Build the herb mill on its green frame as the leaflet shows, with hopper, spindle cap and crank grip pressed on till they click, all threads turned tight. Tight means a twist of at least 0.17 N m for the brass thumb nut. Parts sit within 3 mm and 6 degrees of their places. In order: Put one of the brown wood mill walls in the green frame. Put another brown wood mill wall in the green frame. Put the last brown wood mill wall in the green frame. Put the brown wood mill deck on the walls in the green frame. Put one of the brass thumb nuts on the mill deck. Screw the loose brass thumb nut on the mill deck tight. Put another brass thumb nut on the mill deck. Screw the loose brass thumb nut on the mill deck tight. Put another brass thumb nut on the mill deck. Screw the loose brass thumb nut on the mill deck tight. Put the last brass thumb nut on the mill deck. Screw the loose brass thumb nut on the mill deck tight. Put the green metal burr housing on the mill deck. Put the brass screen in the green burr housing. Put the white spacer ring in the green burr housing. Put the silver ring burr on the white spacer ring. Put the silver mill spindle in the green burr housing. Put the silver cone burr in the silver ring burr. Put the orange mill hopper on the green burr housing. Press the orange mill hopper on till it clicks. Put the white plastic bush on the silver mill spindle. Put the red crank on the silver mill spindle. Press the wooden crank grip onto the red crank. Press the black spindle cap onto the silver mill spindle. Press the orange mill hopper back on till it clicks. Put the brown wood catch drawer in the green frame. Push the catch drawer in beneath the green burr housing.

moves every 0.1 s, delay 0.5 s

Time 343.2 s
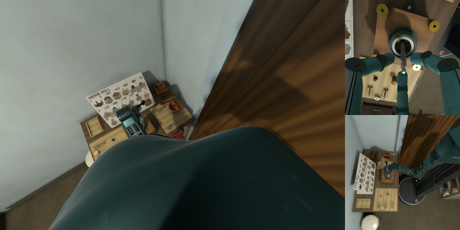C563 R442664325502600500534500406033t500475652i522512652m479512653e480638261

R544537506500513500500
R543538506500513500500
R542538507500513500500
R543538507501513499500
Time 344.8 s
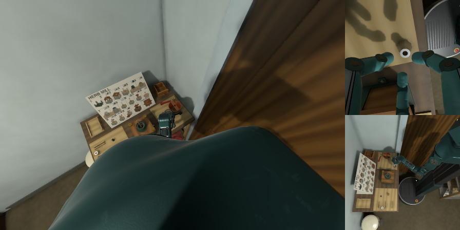C563 R492699333500600499483499402034t500475652i522513652m478513653e492640250

R502515497
R503519496
R502518498
R501516499
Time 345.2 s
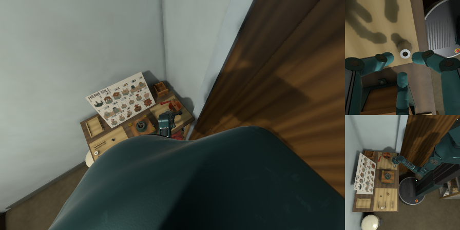C563 R492699333500600500483500402034t500475652i522513652m478513653e492640250

R500512500
R500507500
hold
hold
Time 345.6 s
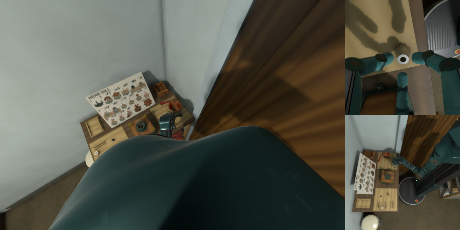C563 R493706332500600500483500402034t500475652i522513652m478513653e492640249

hold
Rt500505500i496498500m505497500
Rt500511500i491495500m510494500
Ri490494500m506496500
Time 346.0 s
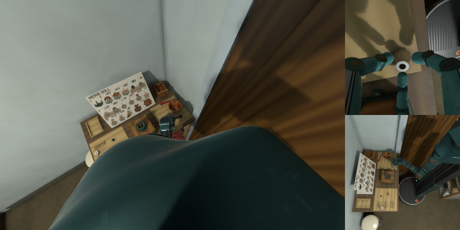C563 R493709332500600500482500402034t500475652i522513652m478513653e492640249

Rt500505498i493496497m508496496
Rt500510495i487492492m516491491
Rt500513492i484491489m519489488
Rt500513493i485491491
Rt500513493i485491491
Rt500513493
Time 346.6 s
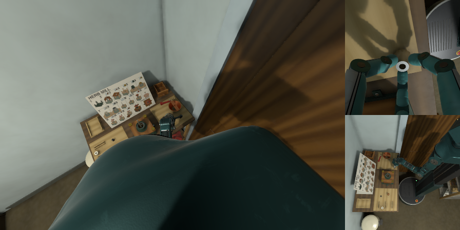C563 R493709332500600500483500402018t500483653i516509653m484509653e492640249

Rt500514493i484490490m518489489
hold
R500494500t500515492i483490489m519488488
R500483500i482489489m520488487
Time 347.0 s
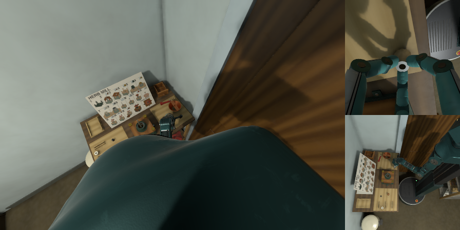C563 R493709332500600500483500402015t500484651i514508651m487508651e492640249

R499470500m520488487
R498457500t500516491i481489488
R494450499t500518490i479487486m523486484
R487448498i479487486m523486484
R479450497i479487486m523486484
R471453497i479487486m523486484
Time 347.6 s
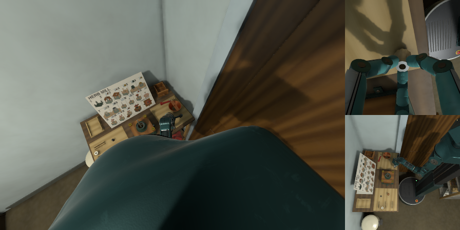C563 R493703332500600500482500402014t500485651i513508651m487508651e492640248

R464459496
R458464495
R454468495
R452469495i479487486m522486485
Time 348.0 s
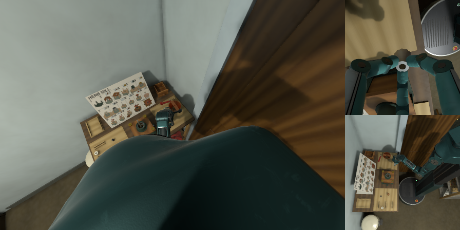C563 R489685331500600501483501402014t500485651i513508651m487508651e492640248

R453470494i479487486m522486485
R454471494i479487486m522486485
R457474495i479487486m522486485
R462476496i479487486m522485485
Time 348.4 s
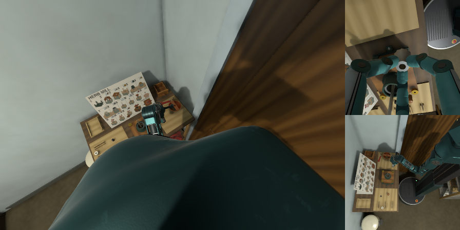C563 R474669329500600501483501402014t500485651i513508651m487508651e490640254

R469483496i479487486m522485485
R476493497i479486486m522485484
R484502498i479486486m522485484
R493507499i480486486m522485484
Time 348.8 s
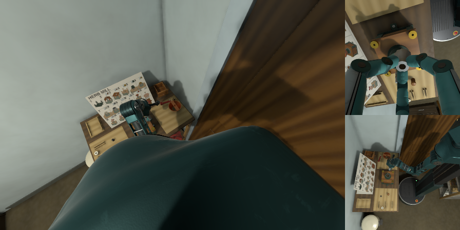C563 R453656327500600501483501402014t500485651i513508651m487508651e479637264

R498506500i480486486m522485484
Ri480486486m522485484
Rt500519489i480486486m522485484
Ri480486486m522485484
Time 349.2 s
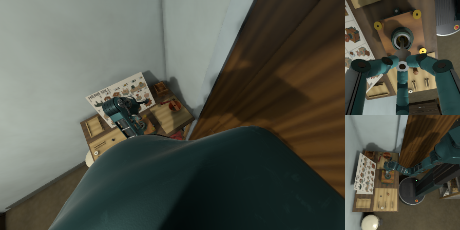C563 R443652325501600500482500402014t500485651i513508651m487508651e473635268

R500500499i480486486m522485484
R500502499i480486486m522485484
R501506499500500501500i480486486m522485484
R501510499i480486486m522485484
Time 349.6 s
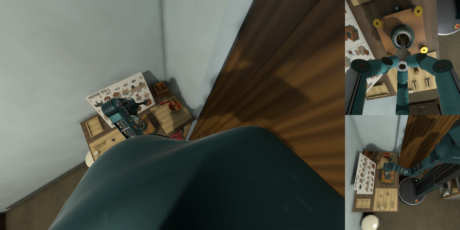C563 R442654325500600500482500402014t500485651i513508651m487508651e473635267

R501513499i480486486m522485484
R500514499501500500500i480486486m522485484
R500515500i480486486m522485484
R500515500i480486486m522485484
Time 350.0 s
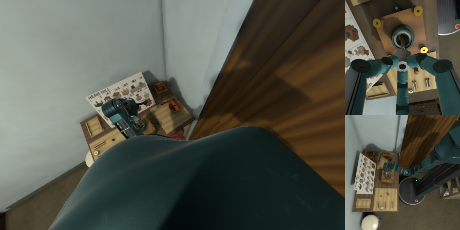C563 R442655325500600500483500402014t500485651i513508651m487508651e474635266

R500515500i480486486m522485484
R500518500i480486486m522484484
R500522500i480486486m521484484
R500525500i480486486m521484484
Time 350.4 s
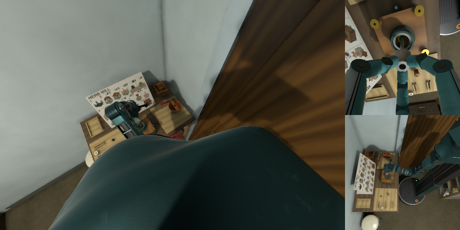C563 R443660325499600501483501402014t500485651i513508651m487508651e476637263

R500527499i480485486m521484484
R500526499i480485486m521484484
R500523500i480485486m521484484
R500519500i480485486m521484484
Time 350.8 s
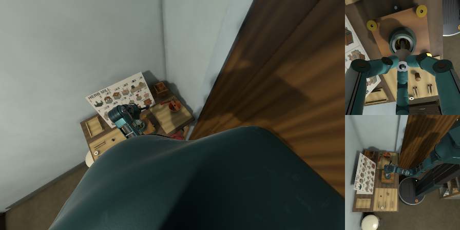C563 R442667325499600501483500402014t500485651i513508651m487508651e478637262

R500515500i480485486m521484484
R500509500i480485486m521484484
R500504500i480485486m521484484
Ri481485486m521484484
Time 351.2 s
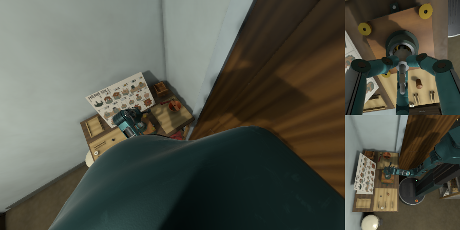C563 R442678325499600501483501402014t500485651i513508651m487508651e480638259

Ri481485486m521484484
Ri481485486m521484484
Rt500510495i490492494m511491493
Rt500499500i499500500m501500500
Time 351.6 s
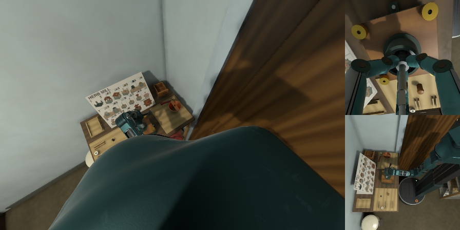C563 R442683325499600501483501402014t500485651i513508651m487508651e481639257

Ri501500500m499500500
Rt500499500i501501500m499501500
Rt500499499i501501499m499501499
hold
Rt500498500i502501500m497502500
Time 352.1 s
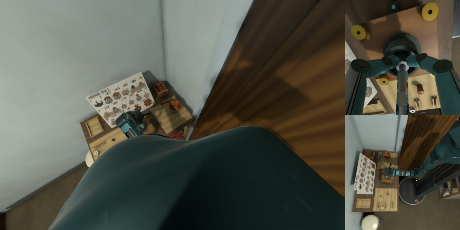C563 R442683325499600501483501402014t500485651i514508651m487508651e481639257

Rt500497501i502501501m497502501
Rt500497502i502501502
Ri502501502
hold
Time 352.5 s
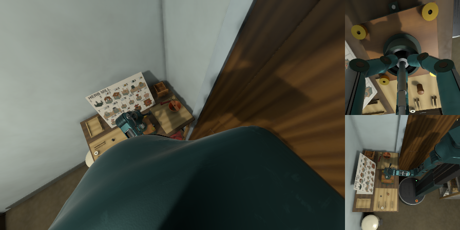C563 R442683325499600501483501402019t500483651i515509651m485509652e481639257

Rt500499500
Ri502501500
hold
hold
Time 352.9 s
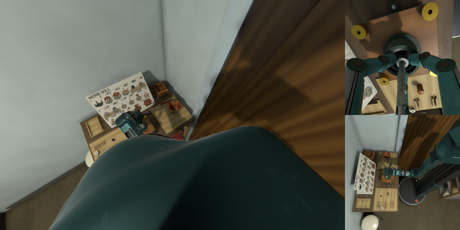C563 R442683325499600501483501402026t500478652i518510652m482511652e481639257

R500489500t500495500i507504500m495503500
R500476500t500489500i513508500m490506500
R500461500t500485500i515509500m486508500
R501452500t500483500i514508500m484509500
R503447502500501500500t500483500i514508500m484509500
R507449506499504500500t500483500i514508500m484509500
R517466515499510499500t500483500i515509500m484509500
R528485524499516499500t500483500i516509500m484509500
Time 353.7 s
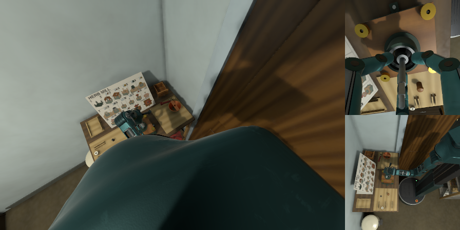C563 R442679325499600501483501402038t500473652i524514652m477513652e481639258

R534498528499519500500t500487500i512507500m488507500
R535501529500520500500
R534502529500519500500i503502500
R534502529500519499500
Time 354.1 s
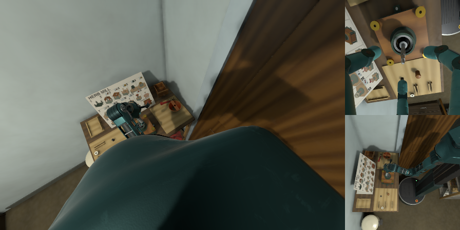C563 R444656327499600501479501402086t500448653i544526652m456526652e475636267

R534501529500520499500
R534501529500520499500
R534502529500519500500
R534501529501519500500
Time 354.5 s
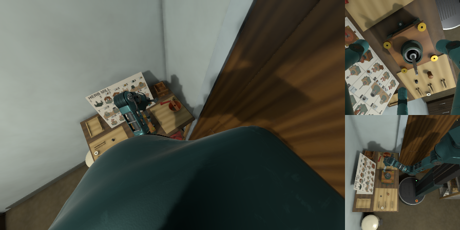C563 R456655336499600500457500410117t500433653i558533653m442533653e476634272

R534501528501519499500
R534501528500519499500
R534501528500519500500
R534501529500519500500
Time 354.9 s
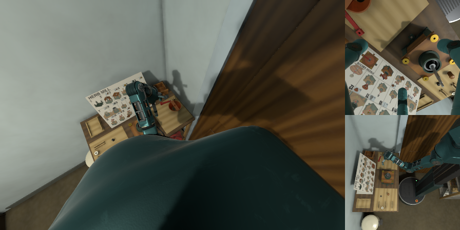C563 R470656348499600500434499425119t500432653i559534653m442534653e479631281

R534501528500519499500
R533502527501519499500
R529505524501517500500
R523508520500513500500
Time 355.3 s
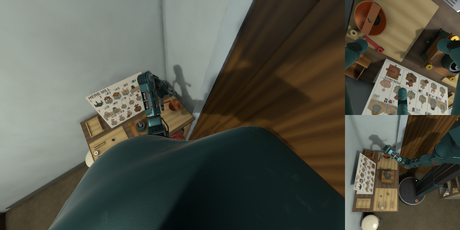C563 R484656360500600500416500445119t500432653i559534653m442534653e482625291

R514511512500508500500
R506513505
R500509501501501499500
R499503500
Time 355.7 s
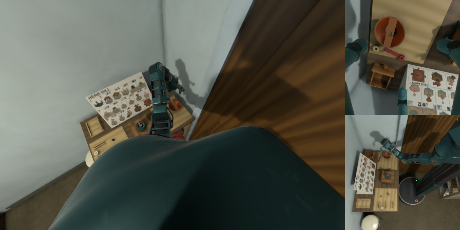C563 R499657372500600500404500473119t500432653i559534653m442534653e488615305

hold
hold
R500501500
R500504500
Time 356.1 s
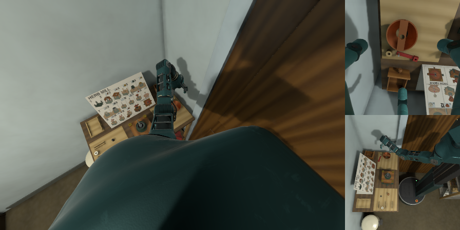C563 R505662377499600499401499483119t500432653i559534653m442534653e490611308

R500510500e500509500
R500517499e501518500
R500523499e501523500
R500526500e500522500
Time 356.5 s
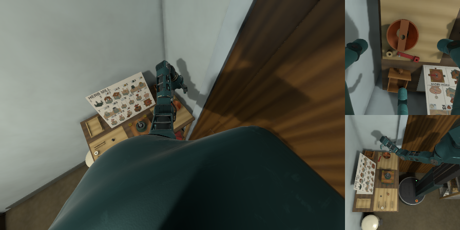C563 R505662377500600500401500483119t500432653i559534653m442534653e490611309

R500525501e500521500
R500522500e500521500
R500520500e500521500
R500521499e500522500
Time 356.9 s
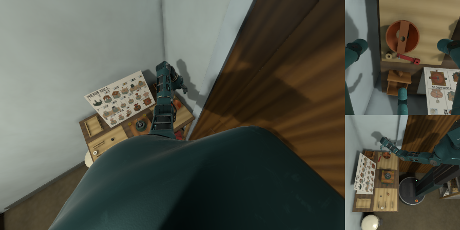C563 R505663377500600500401500483119t500432653i559534653m442534653e490610308

R500521500e500522500
R500522500e500522500
R500521500e500521500
R500521500e500521500
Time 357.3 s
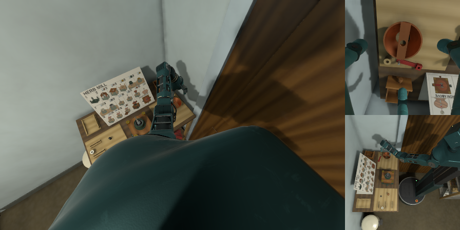C563 R505664377500600500401500483119t500432653i559534653m442534653e490611308

R500520500e500521500
R500520500e500521500
R500516500e500520501
R500511500e500517501
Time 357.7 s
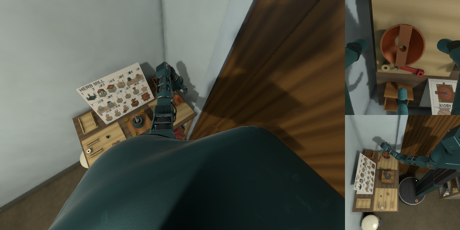C563 R505664377500600500401500483119t500432653i559534653m442534653e490611308

hold
hold
hold
hold
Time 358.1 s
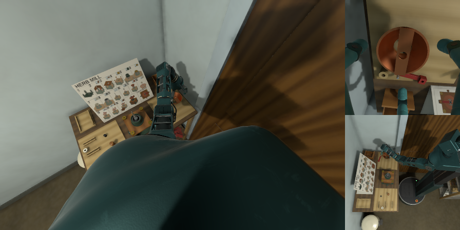C563 R505664377500600500401500483119t500432653i559534653m442534653e490610308

hold
R499509500
R499517500
R499522500500501501500
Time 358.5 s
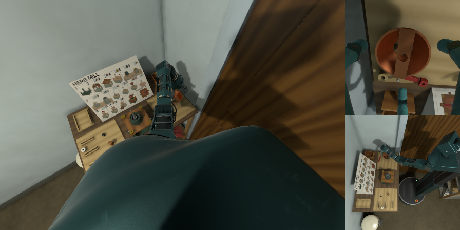C563 R505662377500600500401500483119t500432653i559534653m442534653e490611308

R499521500
R499520500
R500520500
R500517500
R500512500
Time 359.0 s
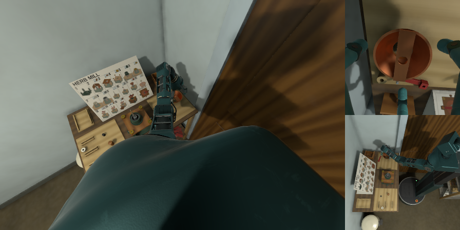C563 R505666377500600500401500483119t500432653i559534653m442534653e490611308

R500507500
hold
hold
hold
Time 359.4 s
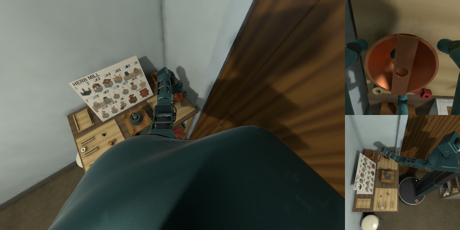C563 R504674377499600500401499484119t500432653i559534653m442534653e490611309

R500499500t500508500i496497500m505497500
Rt500514500i491495500m509495500
R500499500i490494500m510494500
Ri490494500m510494500
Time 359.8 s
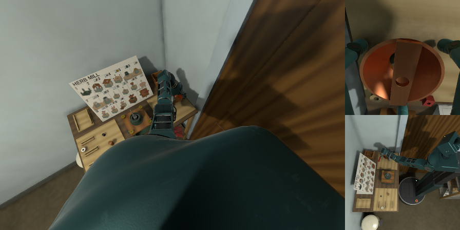C563 R504678377499600500401499484119t500432653i559534653m442534653e490611309

Ri490494500m510494500
Rt500490500i490494500m510494500
Rt500496500i497498500m503498500
Rt500510499i487492497m514492497
Rt500525497i474485492m526485492
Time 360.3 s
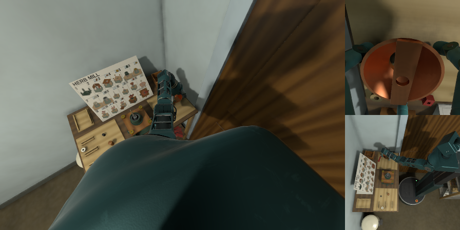C563 R504677377499600500401499484099t500444653i551530653m449529653e490611309

Rt500527496i469482489m531482489
Rt500522497i473484491m528484491
hold
Ri474485493m526485492
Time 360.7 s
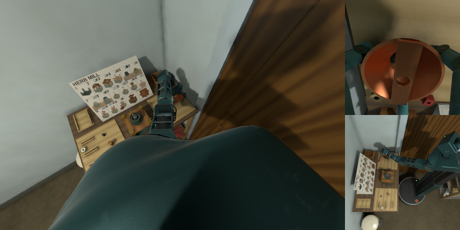C563 R504677377499600500401499484088t500439653i542524653m459524653e490611309

Ri474486493m526486492
hold
hold
R500498500
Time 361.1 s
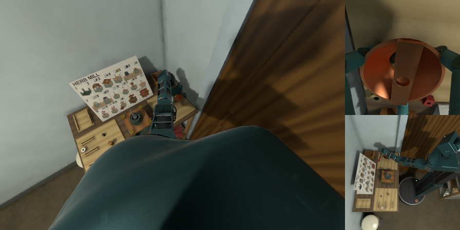C563 R504678377499600500401499484073t500450651i536521650m464521650e490611309

R500494500e499494500
R500486500e499486500
R500478500i474486493m526486492e499479500
R500472499i474486493m527486492e500478500
R500471499i474487493m527487492e500478499
R499473499i474487493m526487493e499478500
R499476500i474487493m527487493e499477501
R500479500i474487493m527487492e500477501
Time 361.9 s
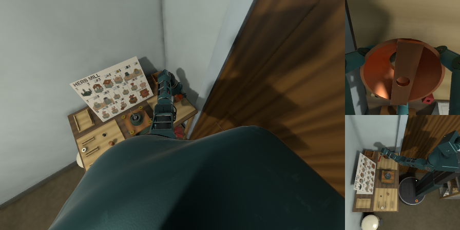C563 R504677377499600500401499484073t500450651i536521650m464521650e490609309

R500485500i474487493m527487492e500476502
R500492500i473487493m527487492e500485501
Ri473487493m527487492e500495501
Ri473487493m527488492
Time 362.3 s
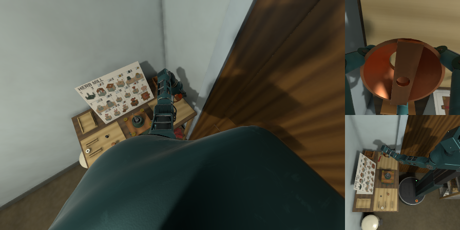C563 R504676377499600500401499484073t500450651i536521650m464521650e490610308

R500499500i473487493m527488493
Ri473488493m527488492
R500497499500499500500i473488493m527488492
R501488500500496499500i473488493m527488492
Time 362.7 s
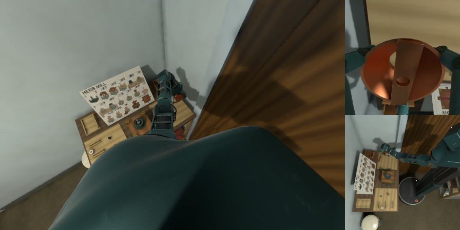C563 R504678377499600500401499484073t500450651i536521650m464521650e490611309

R501479500500492499500i473488493m527488492
R500468500500488499500i473488493m528488492
R500460500500484500500i473488493m528488492
R500456500500482500500i473488493m528489492
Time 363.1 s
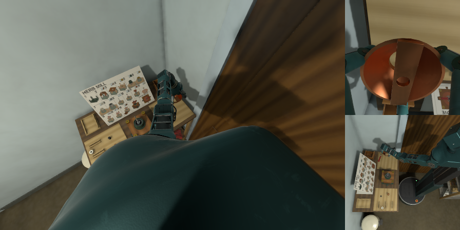C563 R504678377499600500401499484073t500450651i536521650m464521650e490611308

R500455500499481500500i473488493m527489492
R500455500499481500500i473488493m528489492
R500455500500481500500i473489493m528489492
R498457497500481500500i473489493m528489492
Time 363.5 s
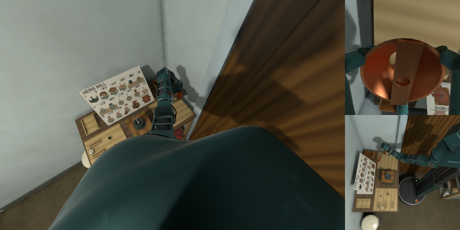C563 R504670377500600500403500474073t500450651i536521650m464521650e490613306

R494460495500481500500i473489493m528489492
R490466491499481500500i473489493m528489492
R485471488499481500500i473489493m528489492
R479477483500481501500i472489493m528490492
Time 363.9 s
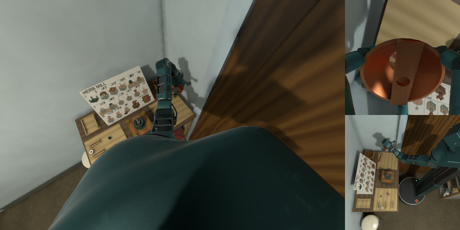C563 R504652377500600500414500450073t500450651i536521650m464521650e491614306

R473484478500481501500i472489493m528490492
R466492472500482500500i472489493m528490492
R461498467499482500500i472489493m528490492
R458502465499482500500i472489493m528490492
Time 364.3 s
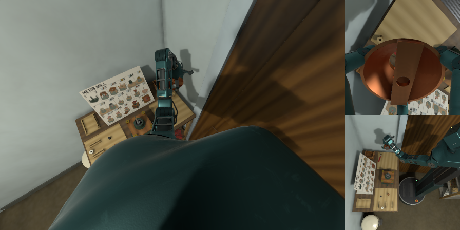C563 R502636375501600500430501429073t500450651i536521650m464521650e491613306

R457504465499482501500i472489493m528490492
R457505464499483501500i472489493m528490492
R458504465499483500500i472489493m528490492
R458504465499482500500i472489493m528490492
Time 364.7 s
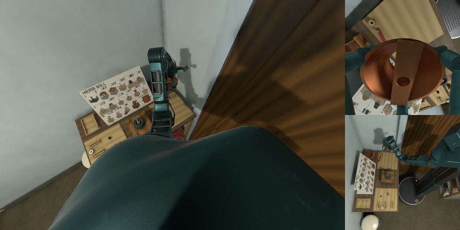C563 R492629367501600501451501413073t500450651i536521650m464521650e487617303

R457505464499482500500i472490493m528490492
R457506464499483501500t500518497i472490493m528490492
R459509465499483501500i472490493m528490492
R463517469500484501500t500518498i472490493m528491493
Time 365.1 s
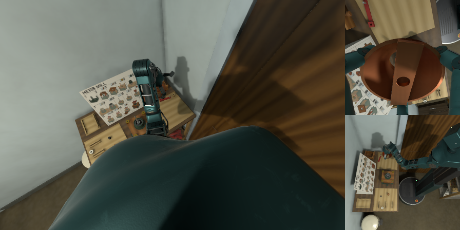C563 R475630352500600500475500403073t500450651i536521650m464521650e480623294

R468526474500487500500i472490493m528491492
R478532481499491500500i472490493m528491492
R487533488499494501500i472490493m528491492
R494530494t500517498i472490493m528491492
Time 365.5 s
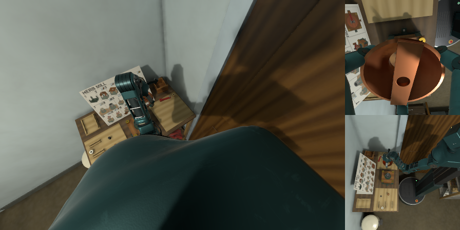C563 R455633336501600500503500400072t500450651i536521650m464521650e472629282

R497524498i472490493m528491492
R499517500i472490493m528491492
R500511500i472490493m528491492
Ri472490493m528491492
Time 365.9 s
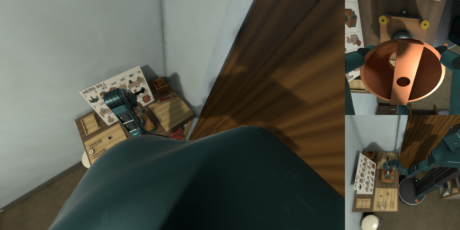C563 R444644326501600500520499402072t500450651i536521650m464521650e474634271

Ri472490493m528491492
Ri472490493m529491492
Ri472491493m529492492
R500501500i472491493m529492492
